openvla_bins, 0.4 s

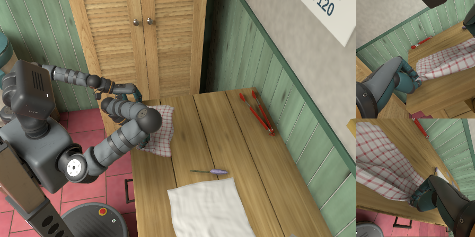R -152 99 1245, 1 81 59, 100 -1 -1, 0, tips 14 32 125, 18 48 124, 5 47 126, -12 47 122, -28 49 110. L -187 -64 1389, 47 69 55, -88 42 24, 0, tips 16 -34 124, 18 -48 125, 5 -47 125, -13 -47 122, -28 -49 109. Camera 1879, 0 -66 -75

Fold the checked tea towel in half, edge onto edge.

124 113 110 131 113 138 0 128 128 128 128 128 128 128 128 128 128 128 128 128 128 128 124 112 109 130 116 142 0 128 128 128 128 128 128 128 128 128 128 128 128 128 128 128
